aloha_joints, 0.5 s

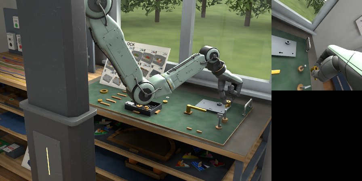R joints 34 22 95 -7 -80 0, 598 -365 143, -5 -9 -99, 80 -60 1, 6, tips 19 39 148, 21 73 150, 8 55 76, -13 51 67. Torso joints 748. Base. Camera -800 -758 735, 78 51 -37, 55 -83 1
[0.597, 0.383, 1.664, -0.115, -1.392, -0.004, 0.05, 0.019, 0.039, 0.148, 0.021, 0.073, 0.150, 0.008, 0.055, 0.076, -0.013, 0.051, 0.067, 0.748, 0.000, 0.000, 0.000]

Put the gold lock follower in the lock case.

[0.542, 0.389, 1.956, 0.037, -1.686, -0.218, 0.00, 0.023, 0.065, 0.140, 0.025, 0.049, 0.140, 0.008, 0.054, 0.076, -0.013, 0.051, 0.068, 0.748, 0.000, 0.000, 0.000]
